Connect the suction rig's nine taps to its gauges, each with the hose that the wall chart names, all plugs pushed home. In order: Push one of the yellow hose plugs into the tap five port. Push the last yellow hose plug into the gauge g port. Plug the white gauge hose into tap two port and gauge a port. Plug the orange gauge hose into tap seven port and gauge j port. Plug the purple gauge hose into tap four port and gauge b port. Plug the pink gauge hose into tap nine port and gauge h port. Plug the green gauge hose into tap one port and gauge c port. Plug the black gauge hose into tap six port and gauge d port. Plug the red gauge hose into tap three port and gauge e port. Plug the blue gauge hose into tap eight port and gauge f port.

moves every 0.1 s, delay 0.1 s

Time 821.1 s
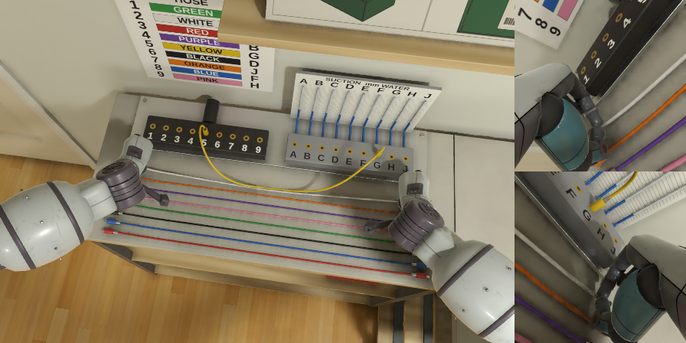C570 R598765329538593496514498599000t525549634i528567635m509556578e637690211 L419763356463592508482501402000t524451633i528433635m509443578e349680253

L501494500m500501501e499494498
Rm500500501
R501501500 Lt502489494
Rm500499501
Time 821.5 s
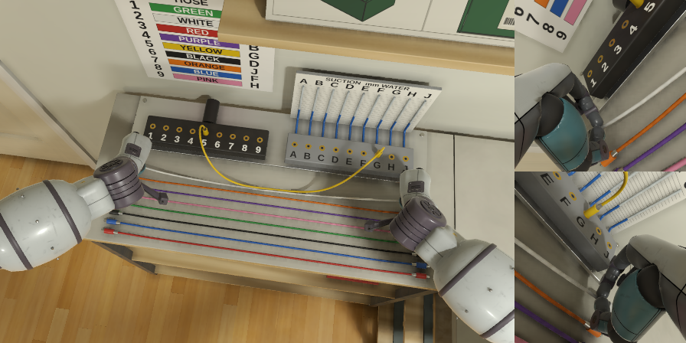C570 R598763329538593496514498599000t526549634i529567635m509557577e637689211 L419761356463592508482501402000t524451634i528433635m509444578e349679253

hold
hold
hold
hold
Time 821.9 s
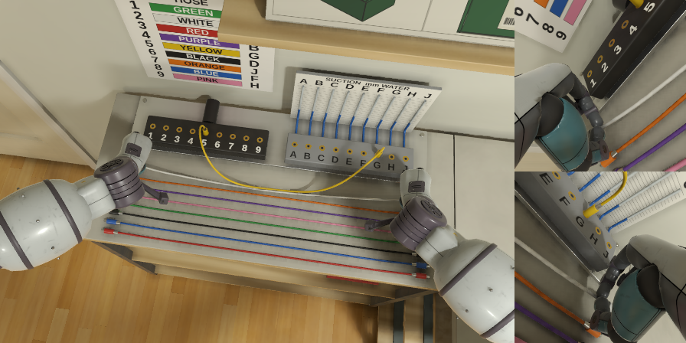C570 R598763329538593496514498599000t526549634i529567635m509556578e637689211 L419761356463592508482501402000t524451634i528433635m509444578e349679253

R498488501501500505500e502494496 L500487501499500494500i502509495
R494474503501500511500e505492491 L501474503498500489500
R486464506502500515500t501512493i501489494e504491492 L502464504498500486500t502488494i502510495
R478463509502500516500t500511494i500490495e501492497 L504463506498500484500t502489494i502509495
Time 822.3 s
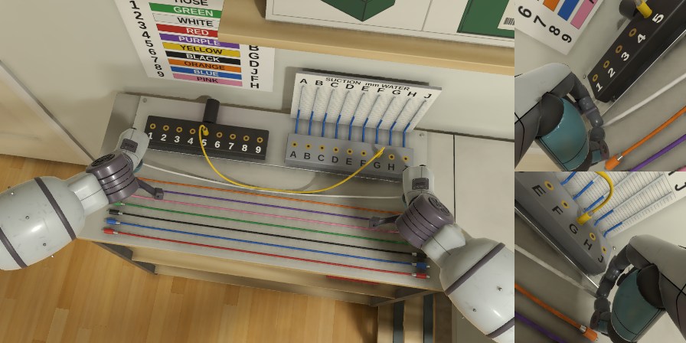C570 R597758330531595497514499599000t526549634i529567635m509556578e638687209 L420756356470595506482501402000t524451634i528433635m509444578e347678251

R471465513502500516500e496491505 L507465510498500484500t502487493i502511494
R466469516501500516500 L508470511497499484500t502488493
R462471519502500516500 L510471512498499485500i501510495
R460474518502500515500 L510474512498500486500i501510494
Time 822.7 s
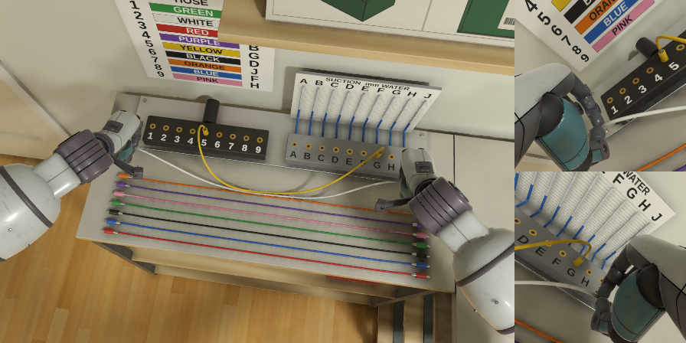C570 R581741337504600501514499599000t525549634i527567636m509556578e636683212 L424739360496600502483501402000t524451634i529433635m509444578e344676248

R458477518502500514500t501513493i502489494e488497517 L510476512498500486500e502499502
R458479518502500514500t501512493i502490494e487498518 L511479512498500486500t501489494i500509495e503499503
R457483519502500515500t502514492i503488493e486502518 L511483512498500486500t502487493i501511494e503502503
R457486520502500515500t501513493i502489494e486504519 L512486513498499485500t502485491i502513492e503506505
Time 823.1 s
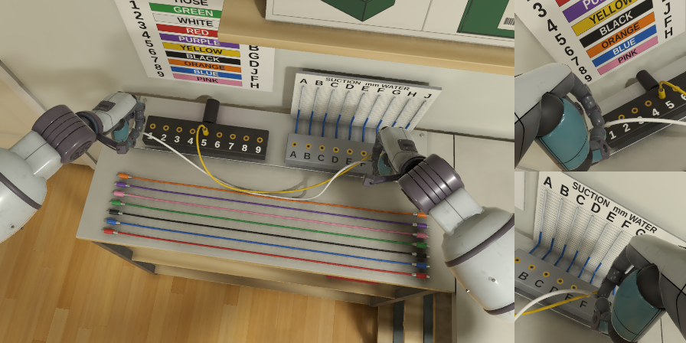C570 R562731345483599503515499599000t525549634i528567636m509556578e630683221 L430729365516599498483501402000t524451634i528433635m509444578e346676249

R455488520502500515500t501515491i501487492e485505519 L512488513498499485500i503513493e504506506
R455491520502500516500t500517489i498486491e485509519 L512492513498500484500t502488493i501511494e503509506
R455495519503500517500t503519488i502483489e486513517 L512494512498500483500i502510495e503512505
R457499519503500518500t503521487i502481488e486517517 L511500512497499482500t502487493i502511494e501515505
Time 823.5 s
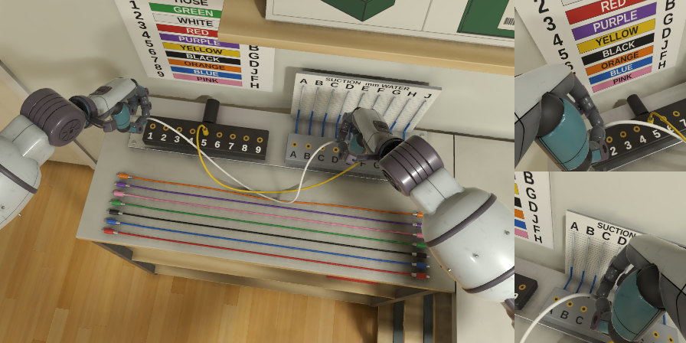C570 R542726354461592506515500599000t524550635i529567636m509556578e623686230 L436724370538592494483501401000t524451634i528434635m509444578e347680252

R461503517503500519500t504523485i503479486e489521513 L511504511498499482500t503485491i503513492
R466508515503500519500e492525509 L509507510498500482500t503482490i503515491
R473513513503501519500t504523485e495529505 L507512508497500481500t504480488i504517489
R478515510503500520500e496532504 L505515506497499481500t504478486i504519487
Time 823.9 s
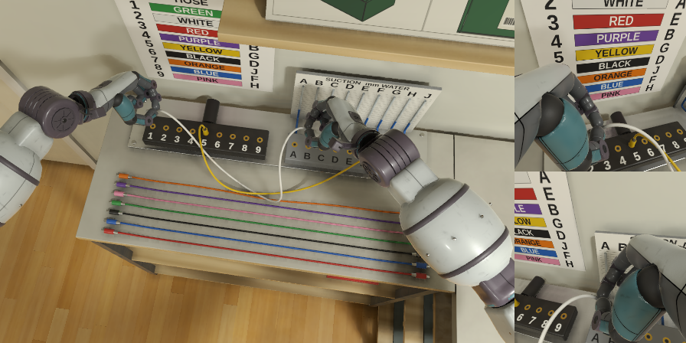C570 R524727362438578509515500599000t523550634i528567636m509556578e618696235 L442725375561579490484501401000t524451634i528434635m509444578e348688254

R485519507503500520500 L504519504498499481500i504520487
R491521505503501518500 L502520503498499482500t504478486
R495522503502501514500 L501522502498499487500
R498521501501500509500 L500520501499500491500
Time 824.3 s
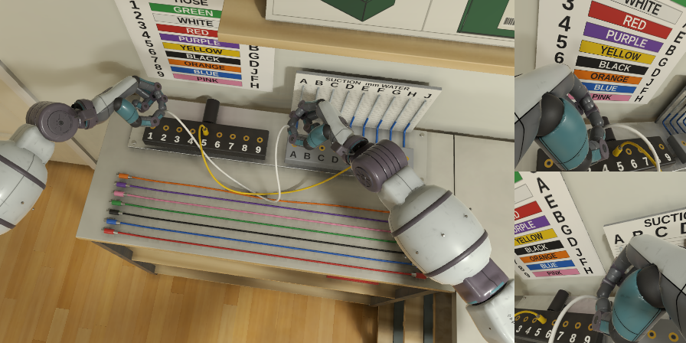C570 R517733365421560512515500599000t523550635i528567636m509556578e618707235 L444731376577562488484500401000t524451634i528434635m509444578e348699254

R500514500501500505500t504521486i504481487 L501513499t504479487i504519488
Rt503518489i503484490m500501499 Lt503483489i503516490m500500499
Rt503514492i503488493m500501498 Lt502486492i502512493m500499498
Rt502512493i502490494m500501499 Lt502488493i502510494m500499499
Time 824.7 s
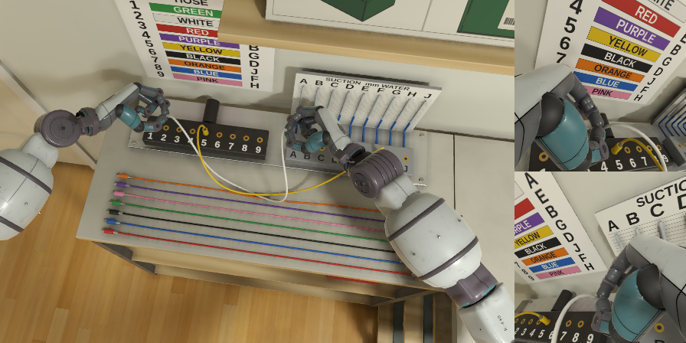C570 R517738365416553513515500599000t524550635i528567636m509556578e618714234 L444736377582556487484501401000t524451634i528434636m509444578e348705253

hold
Ri494491495m500499501 Li500510494m500501501
hold
Ri501490494m500499501
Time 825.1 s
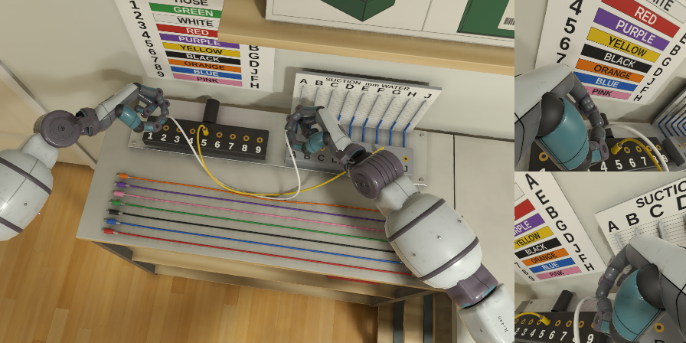C570 R517738365416553513515500599000t521550634i527567636m509556577e618714234 L444736377582556488485501401000t524451634i528434636m509444577e348705253

Ri502489494m500500501 Lm500500501
hold
hold
hold
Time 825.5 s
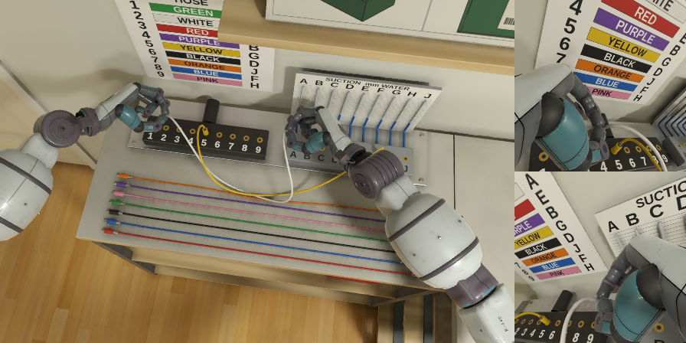C570 R517738365416553513515500599000t521550634i527566636m509556578e618714234 L444736376582556488485501401000t524451634i529434636m509444578e348705253

R500507499499500499500 L501507500500500501500
R499514498498500498500 L501514501500500502500
R499517498497500497500e499498501 L501518501500500503500
R500517498497500497500e499497502 L501518501500499504500
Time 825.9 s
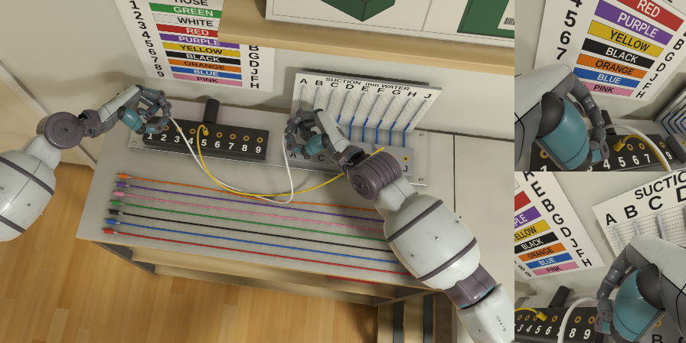C570 R517743365418555511515502599000t521550634i527566636m509556578e617714234 L445741377580558487484500401000t524451634i529434636m509444578e349706254

R500516498497500497500 L501517501500499504500
R500516498497500497500 L501516500500500503500e503501503
R500512499 L500513500e502500502
R500509500 L499509501
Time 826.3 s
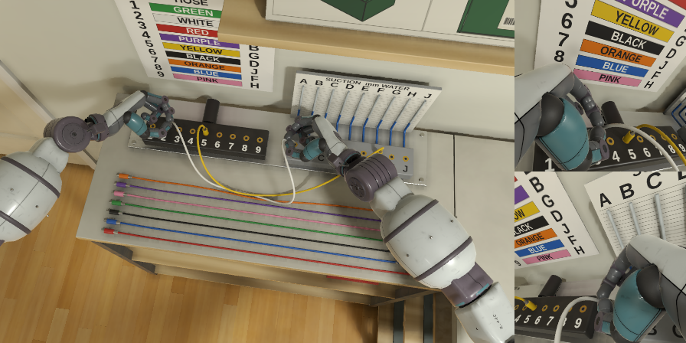C570 R517749364420559509515505599000t521550634i527566636m509556578e617714234 L445747377578561488485500401000t524451634i529434636m509444578e349707255

R501507500 L499507501
R501504501 L499505500
R502504501 L499504500
R502504501 L498503501
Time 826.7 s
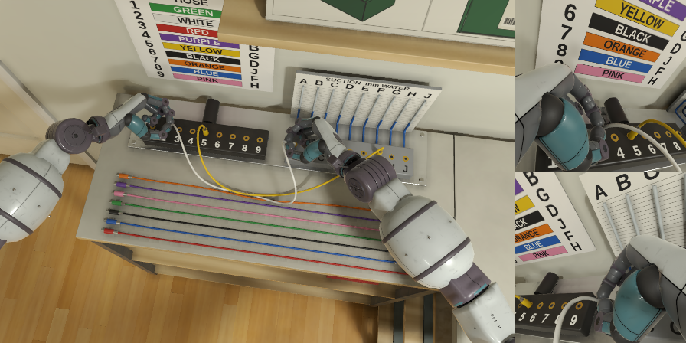C570 R517752364420559509515505599000t521550634i528566636m509556578e616716234 L444750377578561488485500401000t524451634i529434636m509444578e350708255

L498503501
R502504501500500500500t505514492i502488492 L498503501i501511494
R504503502501500502500t506516491i503486491 L496503502499500498500t502487492m500500501
R506501503502500503500t505518489i501484489 L494502504499500496500t502486492i502512493m500500502
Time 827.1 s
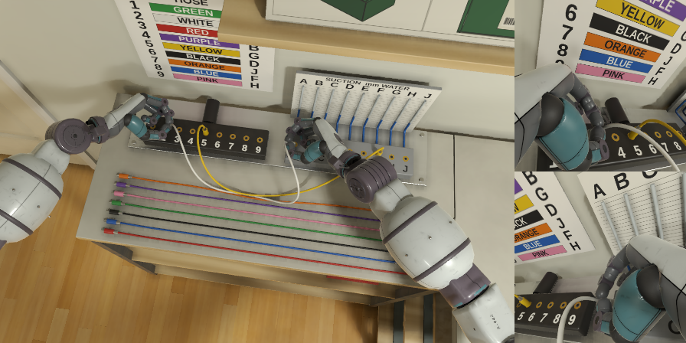C570 R518753364419558510515505599000t525550634i534565636m509556578e617717234 L444750378579560488485500401000t523451634i528434636m509444579e350709255

R506499503502500504500t502514492i496489493m500500499 L492503504499500495500m500501502
R507501504502500504500t504513492 L492503504499500495500t503485491i503513492m500501502
R508503504502500505500t505515491i502486491m500501500 L492503504499500495500m500501502
R508503504502501505500t505518489i502484489m500500501 L493504504499500495500t502484491i502514492
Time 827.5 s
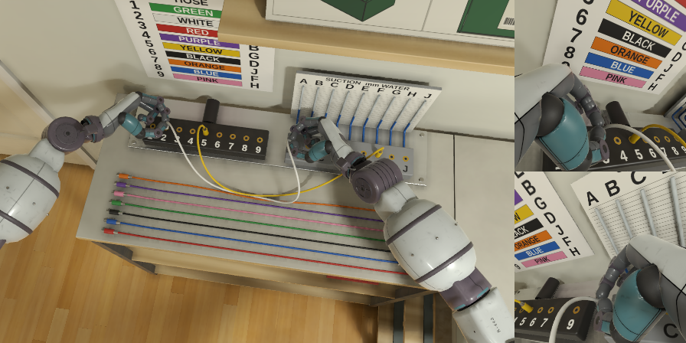C570 R520751365416552511515502599000t521550634i528566636m509556577e617721232 L441749379583554487485500401000t523451634i528434636m509445581e350712254

R508504504502501505500t506520488i503482488 L493505504499500495500t503483490
R507504504502500504500t507522486i504480486 L493505504499499495500i503515491
Rt507523486
R502504502t507522486 Lt503482489i503516490
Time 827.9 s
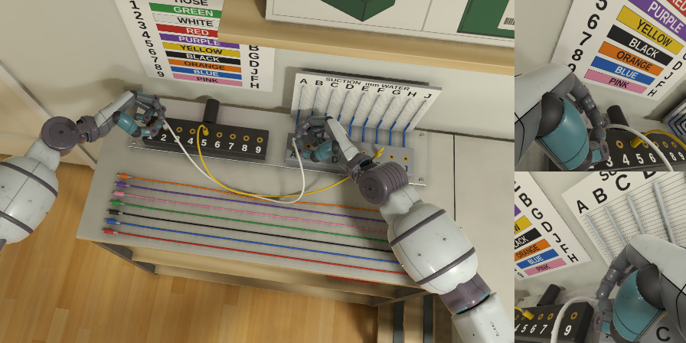C570 R523751366413547513515500599000t521550634i528566636m509556578e617726230 L439749380586549487485500401000t524451635i528434636m509445582e350716254

Rt506520488i503483488 Lt503481489
Rt505517490i502485490m500500501 Lt503481488m500499499
Rt505514492i502487492m500499502 Lt504480488i504517489
Rt505512494i502490494m500499503 L499506502
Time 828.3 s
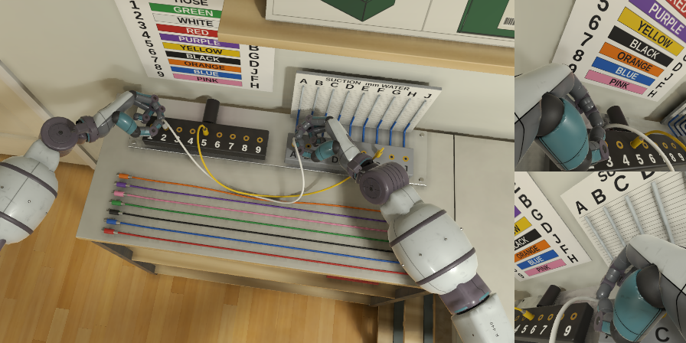C570 R523751366413547513515500599000t521550634i529566636m509556579e617726230 L439749380586549487486500401000t523451634i528434636m509445581e350716254

Rt504509495i501492495m500499504 L499510501t504479487i504518488m500500499
Rt504506497i500495497m500500504 L500514501
Rt502505497i498496497m500500505 L500515501
R500504502500500500500 L500515501t504478486i504519487m500500499
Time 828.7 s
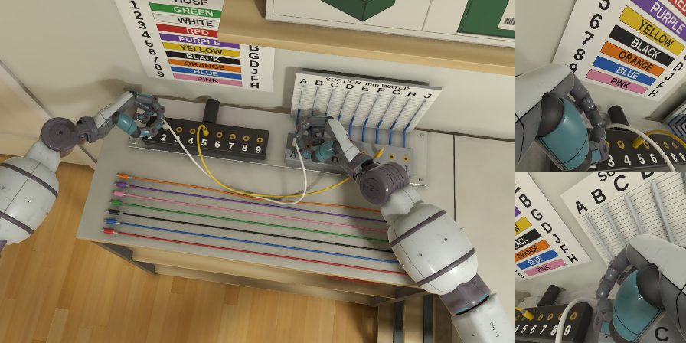C570 R523751366413547513515500599000t521550634i528566636m509555584e617726230 L439750380587549488486500401000t524451634i528434635m509445580e351717254

Rm500499503
Ri501496498m500500502 L499512501t504477486i504520487
Rt504506498m500500502 L499513501t504477485m500500499
L499514501
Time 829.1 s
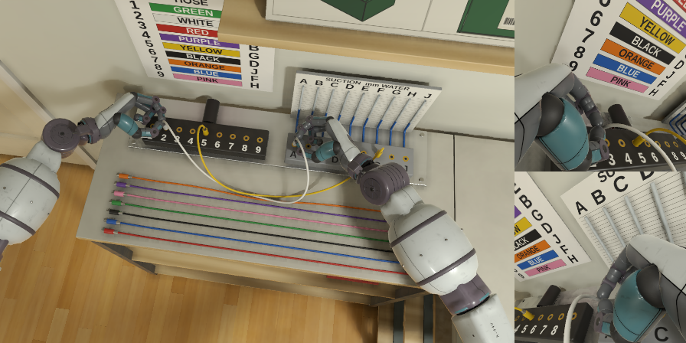C570 R523751366413547513515500599000t521549634i528566636m509554588e617726230 L439751380587548488486500401000t524451634i528434635m509445579e351717254

hold
L499515501
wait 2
R499506503
R499507503
R500509503
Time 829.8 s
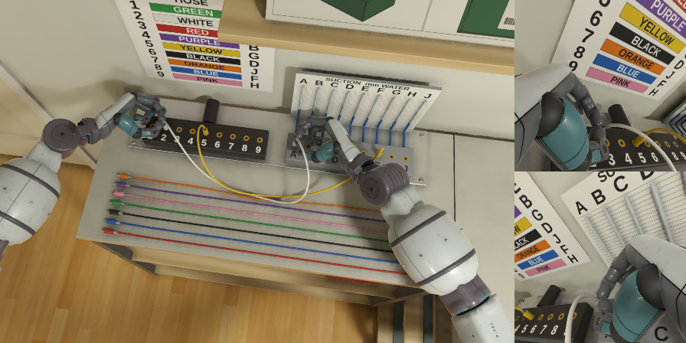C570 R523751366413547513515500599000t521550634i528566636m509555588e617727230 L439751380587548488486501401000t524451634i528434635m509445579e351717254

hold
R499509502
hold
hold
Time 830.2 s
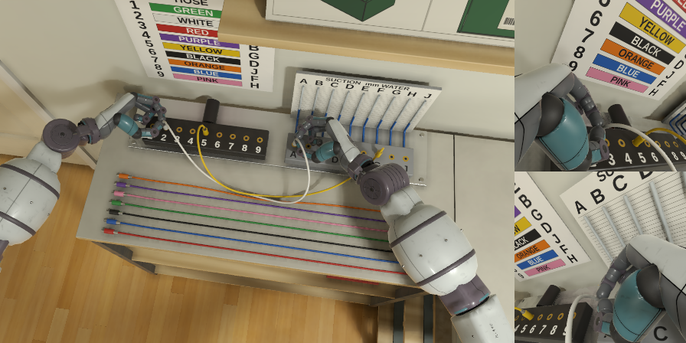C570 R523751366413547514515499599000t521550634i528566636m509555588e617727230 L439751380587548488486501401000t524451634i528434635m509445579e351718254

Ri501495497
R500509503
R499513503t504507497i501494497m500500499
R499516503
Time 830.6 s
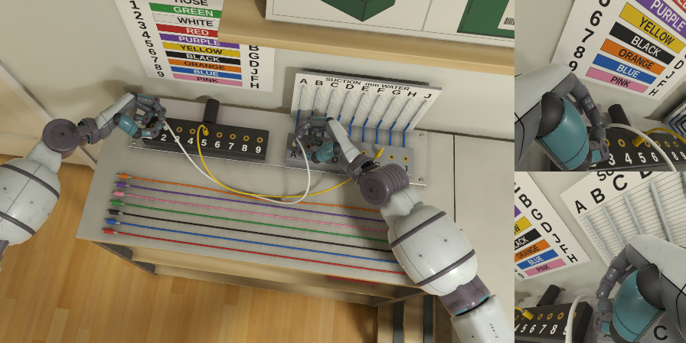C570 R523752366413547514515499599000t521550633i529566636m509555588e617727230 L439751380587548488486501401000t524451634i528434635m509445579e351718254

R498517503t503506498i500495498
R499517503
hold
hold
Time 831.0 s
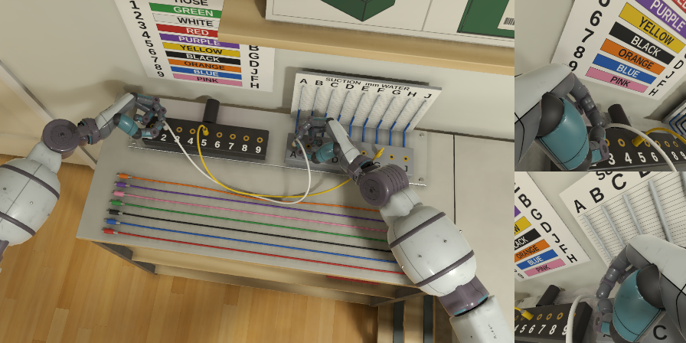C570 R523752366413547514515499599000t521549633i529566636m509555587e617728230 L439751380587548488486501401000t524451634i528434635m509445579e351718254

hold
R498516502i500496498m500500501
hold
R498516503
hold
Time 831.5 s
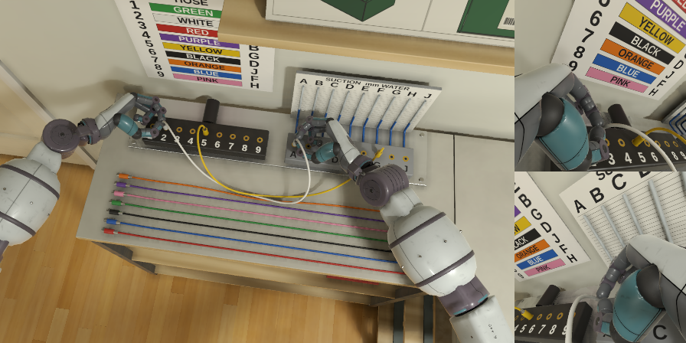C570 R523752366413547514515499599000t521549633i528566636m509554588e617728230 L439751380587548488486501401000t524451634i528434635m509445579e351718254

hold
hold
R498512502
R498508502
R497506503
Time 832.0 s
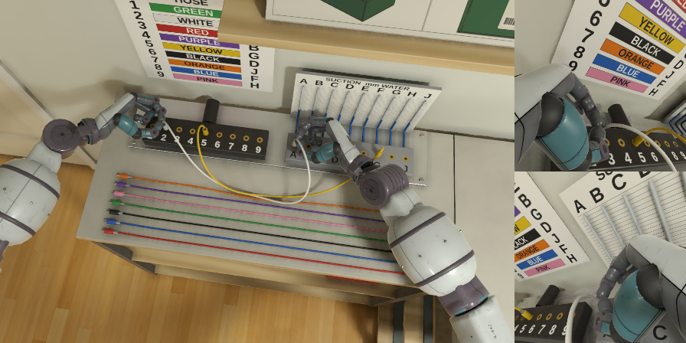C570 R523752366413547514515499599000t521550633i528567636m509555588e617727230 L439751380587548488486501401000t524451634i528434635m509445579e351718254

R497504503
R496504504
R496504504
hold
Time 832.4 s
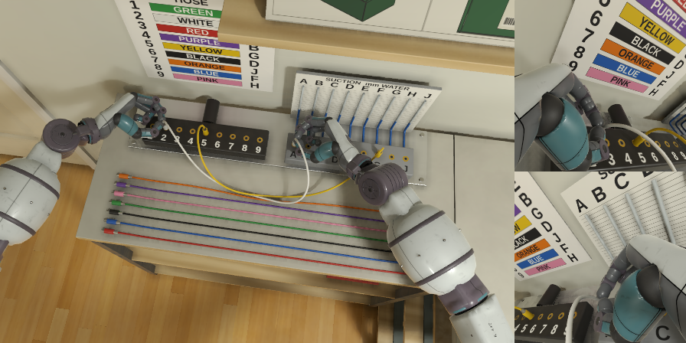C570 R522752366413547513515500599000t521550633i528567636m509555588e617727231 L439751380587548488486501401000t524451634i528434635m509445579e351717254

hold
R499506502
R499512502
R499517503
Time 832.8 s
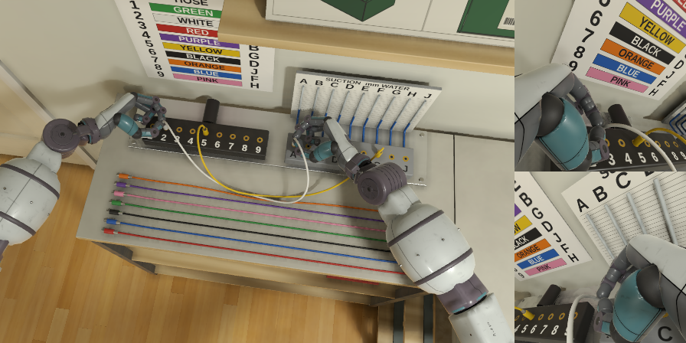C570 R522752366413547514515499599000t521550633i528567636m509555588e616727231 L439751380587549488486501401000t524451634i528434635m509445579e351717254

R499520503
R499521503
R498517502
hold
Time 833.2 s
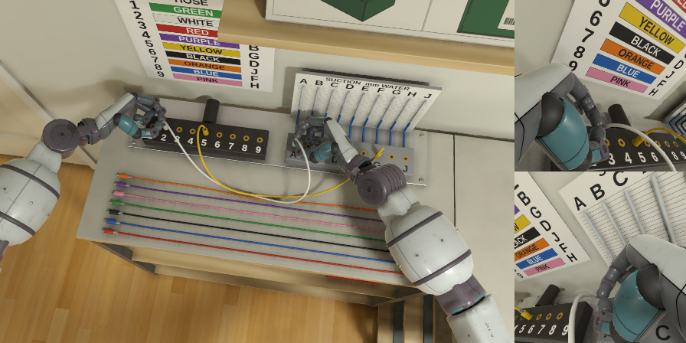C570 R522753367413547514515499599000t521550633i528567636m509555588e616729231 L439751380587548488486501401000t524451634i528434635m509445579e351718254

hold
R497518502
hold
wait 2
R497512501 L499510502
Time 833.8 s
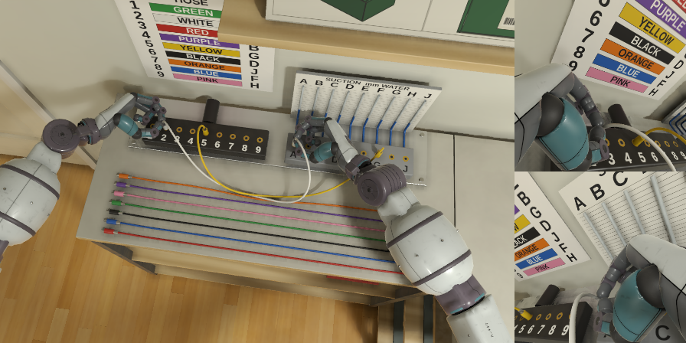C570 R522753367413547514516499599000t521550633i528567636m509555588e616729231 L439751380587548488486501401000t524451634i528434635m509445579e351718254

R497507501 L499505502
R497503502 L499502502
R498500501 L498499502
R498500501 L498499501
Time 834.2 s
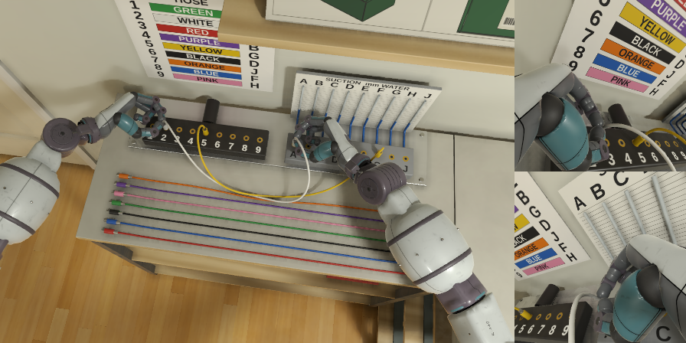C570 R522753367413547514515500599000t521550633i528567636m509555588e616728231 L439751380586549487485500401000t524451634i528435635m509445579e351717254

R498500501
Lt504476485i504520486
hold
Rt504505498 Lt504477485
Rt503502499i500498498m500500501 Lt503484489i503513490m500500503
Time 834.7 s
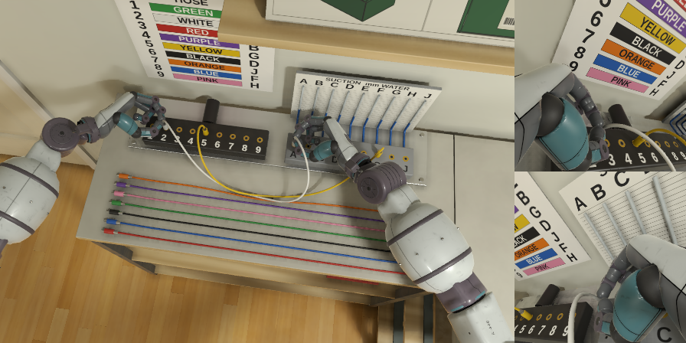C570 R522752367413547513515500599000t521550633i528567636m509555588e616728231 L439751380586549487486500401000t524451635i528435636m509445579e350717254

Rt503496500i499504499m500500503 Lt501497496i500501497m500502508
Rt503492500i499507499m500500504 Lt501507499i499492499m499501509
Rt502492500i499507499 Lt501508500i499490500m499500508
Ri499506500 L500500500500501500500t501508500i499491501m500499507
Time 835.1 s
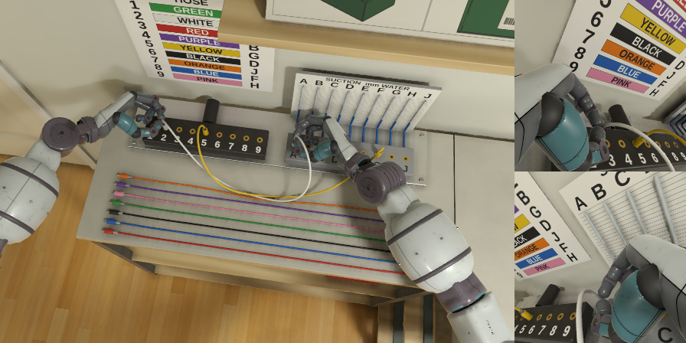C570 R522753367413547513515500599000t524543633i527573635m509554592e616728231 L439750380586549487486500401000t524455633i527428635m508446588e350717254

Ri500502500 Lt500504500i499496501m500501504
Lt500501499m500500503
R500500500 L499501500i500501500
R502496499500500499500 L498497500500500501500t500499500
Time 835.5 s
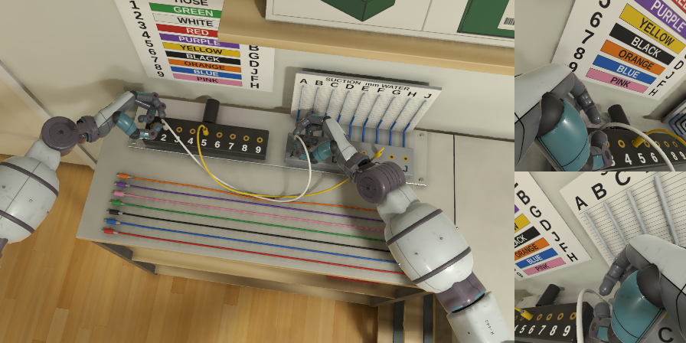C570 R522752367413547513515500599003t524541633i527575635m509554592e616728231 L439750380586549486485500401004t524459633i526424636m508446593e351717254

R504491499500500496500 L496492500500500504500
R506485498499500490500 L495485500501500509500
R509482497498500485500e507461505 L493481500502500515500
R513479495497500483500e507458504 L493479498503500517500e495463500
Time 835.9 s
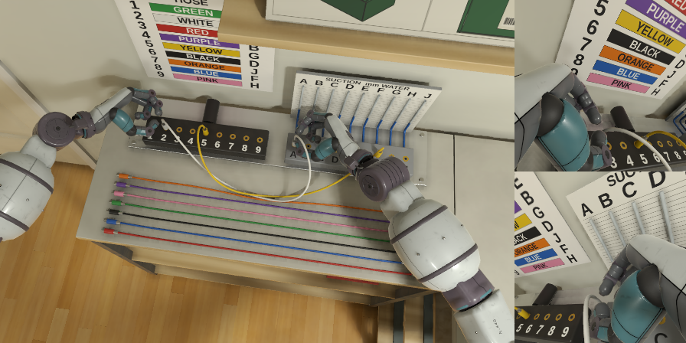C570 R525747366420558513515500599003t524541633i527575635m509554592e619718232 L436745380579559487485499401003t524458633i527425636m508446593e349709254

R515479493497500482500e505462503 L492479497503500518500
R519480492497500481500e506465499 L491479495502500519500
R523481489497500481500e508467495 L491481493502500519500
R527482486497500482500e509469493 L491482490502500518500
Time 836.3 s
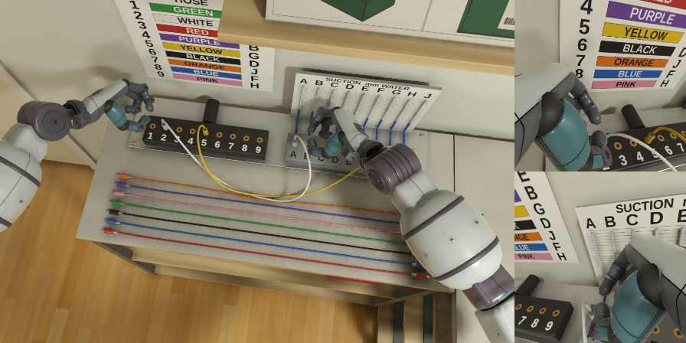C570 R534740362438578510516500599003t524541633i527575635m509554592e622702231 L432737378561579491485500401003t524458633i527425636m508446593e347694253

R530483483497499482500e510472490 L491484488502501518500
R535486480497499481500e511475488 L491486485502501518500
R538489477497500481500e513478485 L491488483502500518500
R540492476497500482500e515481481 L491492482502500518500
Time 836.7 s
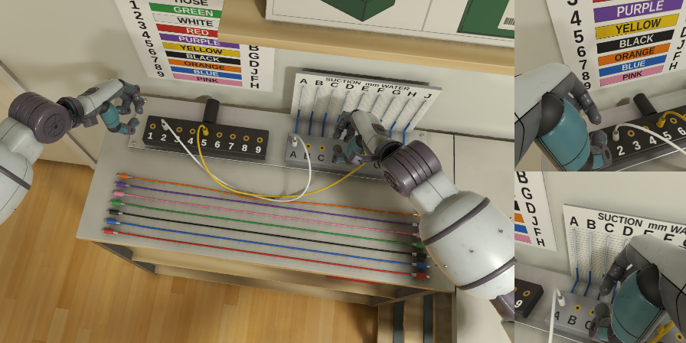C570 R549734353461592506516500599003t524541633i527575635m509554592e627692225 L427732372538592494486500401003t524458633i527425636m508446593e344684249

R540495475497499483500e515484480 L492495482501501517500
R541498475497499484500e514485480 L492498481501501516500
R541503474497500484500e515490478 L492501481501500516500
R541505474497500484500e515492477 L493504481502500516500
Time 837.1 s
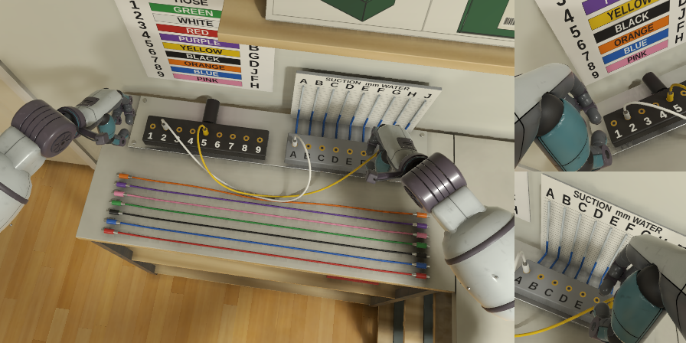C570 R568733342484599503516499599003t524541633i527575635m509554592e634686215 L422731364515599498486500401003t524458633i527425636m508446593e342678246

R541509474497500484500e513493479 L494509480501501516500
R540511476497500484500 L494511480501501515500
R538516476497499484500 L494515481501500516500
R534523477497499484500 L495521482502500516500
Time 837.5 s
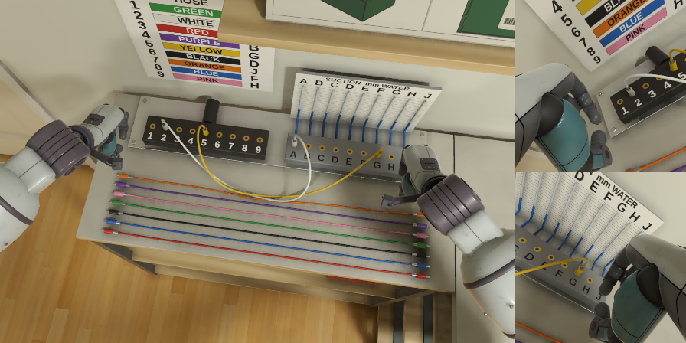C570 R587738330508600500515499599003t524541633i527575635m509554592e640685206 L417736356492600501486500401003t524458633i527425636m508446593e340676243

R530526480497500484500 L497525485502500516500
R523528485497500485500e503503495 L498528488501500515500
R515529490497500486500e500502501 L499529491500500513500e508502510
R508527495498500490500e499504504 L499527495500500509500e507501509
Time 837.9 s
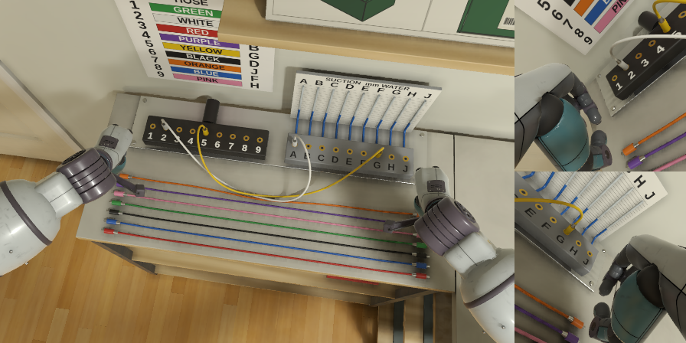C570 R598749323529596496515500599003t524541633i527575635m509554592e642686202 L415747350471596504486500401003t524458633i527425636m508446593e342678245

R504523497499500495500e499506503 L500522498500501505500
R501513499 L500513499
R500504499
hold
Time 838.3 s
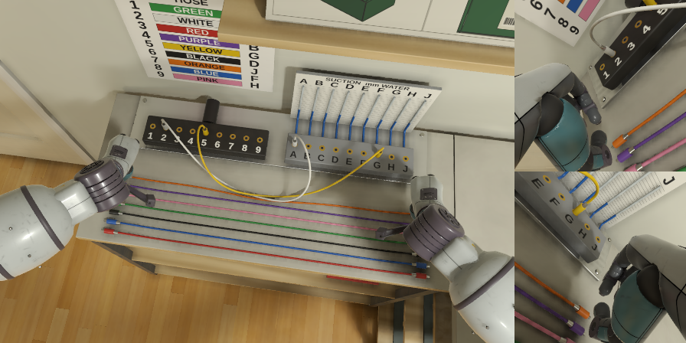C570 R599755322533594495515500599003t524541633i527575635m509554592e641688203 L415753350467594504485499401003t524458633i527425636m508446593e343679247

hold
R498509501500499499500 L503509499501499501500
R496518502500499498500 L505518499501499502500
R496522502500499498500 L505522499501499503500
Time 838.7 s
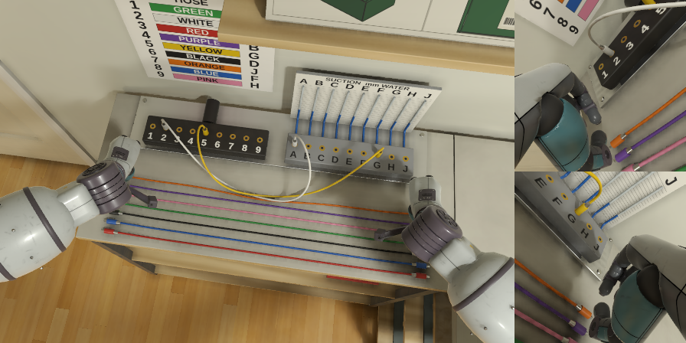C570 R599759322535594495514500599003t524541633i527575635m509554592e641690204 L416757349465594505486500401003t524458633i527425636m508446593e344680248

R497521502501499498500 L504520499502499502500e504505506
R499518500501499498500 L502519498e505502505
R499515499 L501516499501500501500e503503504
R499515499 L500515499
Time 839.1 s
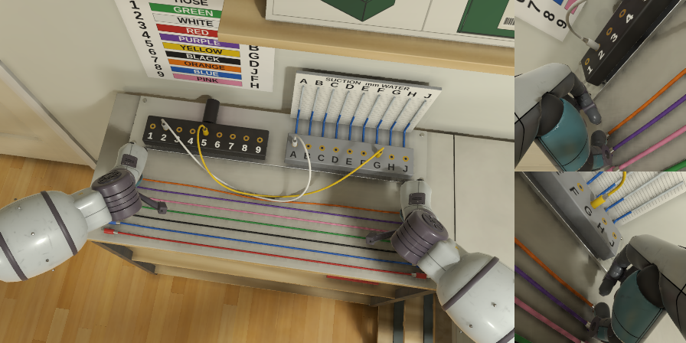C570 R598767322537593496513499599003t524541633i527575635m509554592e640693206 L417765349463593506487501401003t524458633i527425636m508446593e346682251

R500510501 L501510500
R500508501e500500500 L500508500
R500506500e499500501 L500506500
Re500500500
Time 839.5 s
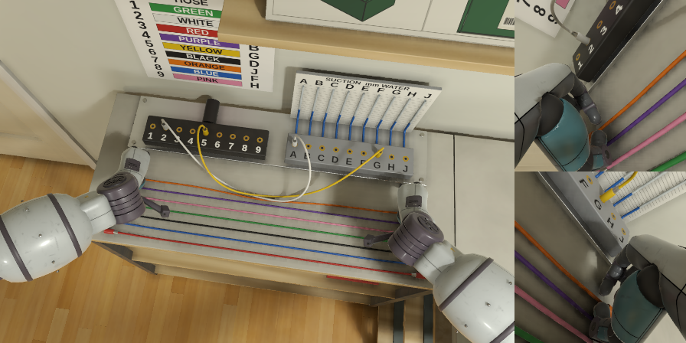C570 R598770323537593496513499599003t524541633i527575635m509554592e640694206 L417768349463593506487502401003t524458633i527425636m508446593e346683251

R500503499
hold
R500503500t501500501
hold
